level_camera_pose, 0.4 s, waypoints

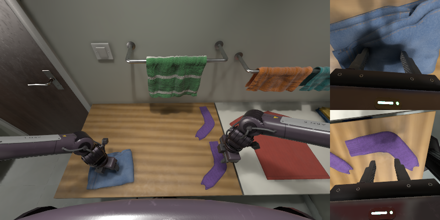R 280 662 228, 0 100 0, 0 0 -100, 42. L -291 747 195, 0 100 0, 99 0 -12, 72. Base. Head 0 52. Camera 1555, 0 79 61, 100 0 0
R570666307500600500500500400042 L427687299500600500599500488072 B500500500 E500500

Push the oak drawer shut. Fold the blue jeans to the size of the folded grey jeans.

L426687299500600500597500475073
